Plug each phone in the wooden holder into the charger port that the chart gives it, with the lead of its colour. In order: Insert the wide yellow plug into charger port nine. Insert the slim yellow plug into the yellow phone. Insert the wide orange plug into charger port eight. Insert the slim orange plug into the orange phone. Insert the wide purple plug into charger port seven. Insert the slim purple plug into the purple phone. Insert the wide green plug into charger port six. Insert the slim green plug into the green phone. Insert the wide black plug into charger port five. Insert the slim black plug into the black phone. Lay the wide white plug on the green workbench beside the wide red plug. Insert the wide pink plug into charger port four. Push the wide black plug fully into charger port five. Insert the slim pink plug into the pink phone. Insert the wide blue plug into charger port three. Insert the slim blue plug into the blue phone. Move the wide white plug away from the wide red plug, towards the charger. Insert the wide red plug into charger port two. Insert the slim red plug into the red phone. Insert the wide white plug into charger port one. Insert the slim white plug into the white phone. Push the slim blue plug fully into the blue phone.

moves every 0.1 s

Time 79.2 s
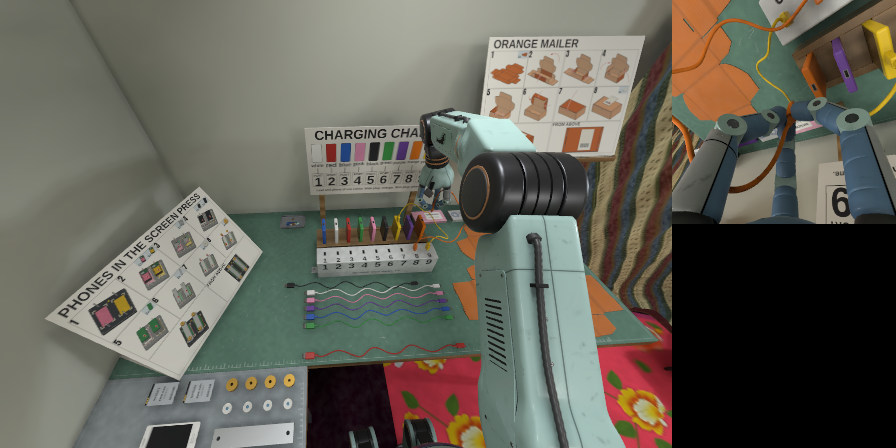C545 R579623394525597495451517585001t500496645i514508644m497505645e557549313

R494520508i475486482m528481473
R499516502t500518488i482490488m522484481
R500509500t500517489i483490489m521485483
hold
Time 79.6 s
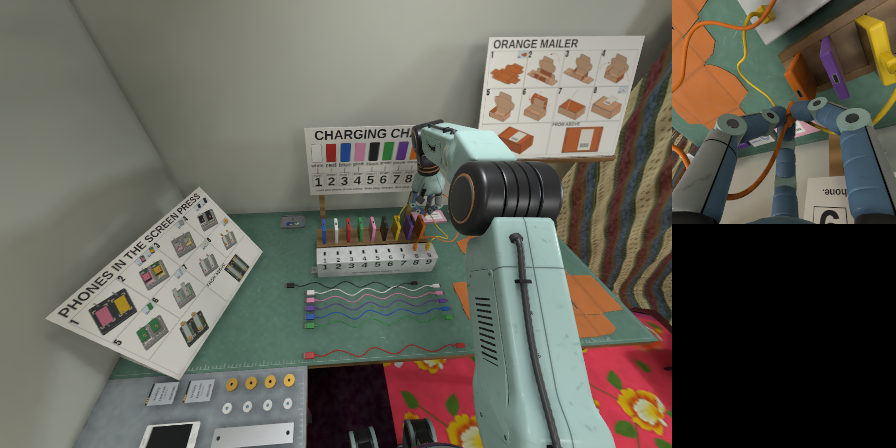C545 R577631398525597495451517585001t500495645i514508644m497505645e556552316

hold
hold
hold
R500505500499500505500
R500510500498501508500
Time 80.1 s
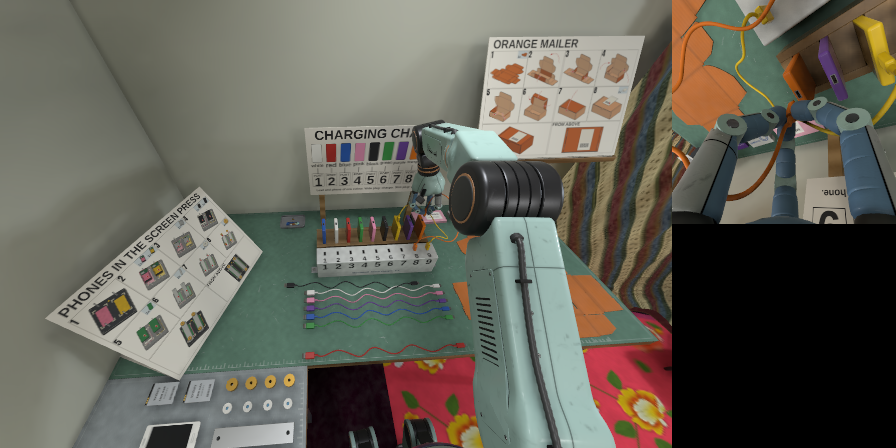C545 R577631398524597496451516585002t500495645i514508644m497505645e556553316

R501509500498501506500
R500506500
R500504500
R500503500
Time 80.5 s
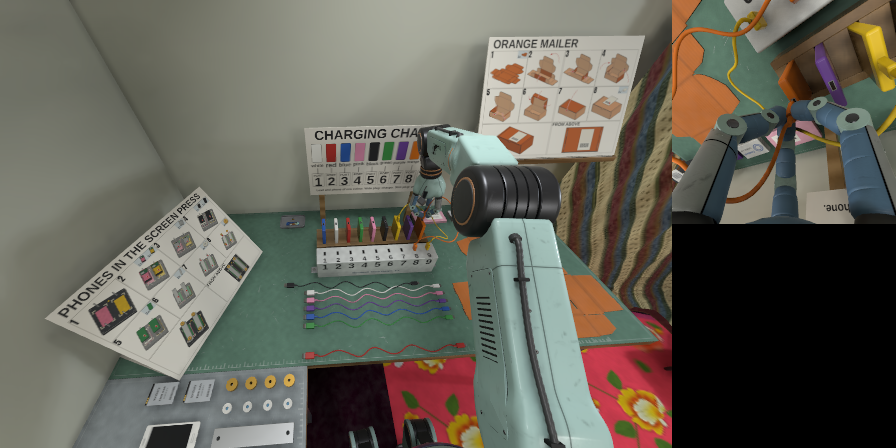C545 R577635398517598493450514586002t500495645i514508644m497505645e558555318

R500503500
R500503500
hold
Rt500520487i480489487m524483479
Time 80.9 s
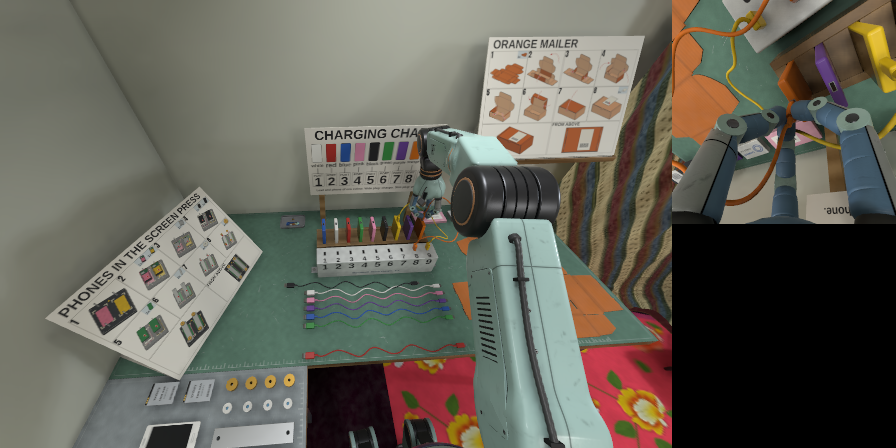C545 R577636398517598493450514586001t500495645i514508644m497505645e558555318

Rt500522485i477487484m527482476
Rt500524483i474486481m529480472
R500502500500499500500
R500503500500495500500
